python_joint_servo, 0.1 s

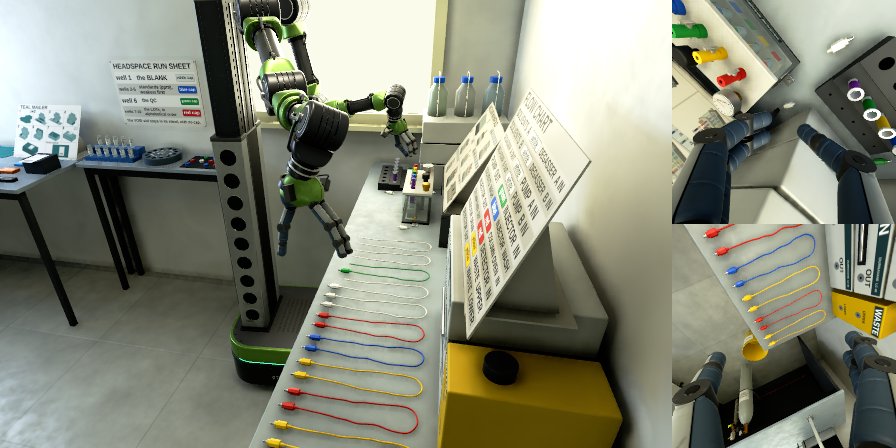R joints 65 58 40 -25 -108 -46, 342 -879 322, 17 -27 -95, 91 -33 26, 126, tips 0 -75 146, 12 74 147, -12 74 147. L joints -17 7 99 -24 -111 -39, 546 122 180, 43 -14 -89, -51 78 -37, 28, tips 0 23 146, 12 -22 146, -12 -22 147. Torso joints 825. Base. Camera 499 -1583 757, -13 87 -47, 99 13 -3
right.servo_j([1.139, 1.004, 0.696, -0.444, -1.882, -0.796])
right.gripper.move(0.126)
right.move_thumb(0.000, -0.075, 0.146)
right.move_index(0.012, 0.074, 0.147)
right.move_middle(-0.012, 0.074, 0.147)
left.servo_j([-0.290, 0.114, 1.733, -0.417, -1.929, -0.682])
left.gripper.move(0.028)
left.move_thumb(0.000, 0.023, 0.146)
left.move_index(0.012, -0.022, 0.146)
left.move_middle(-0.012, -0.022, 0.147)
torso.move(0.825)
base.move(0.000, 0.000, 0.000)

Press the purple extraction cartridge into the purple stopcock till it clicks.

left.servo_j([-0.326, 0.143, 1.714, -0.631, -1.927, -1.056])
left.move_thumb(0.000, 0.024, 0.146)
left.move_index(0.012, -0.021, 0.146)
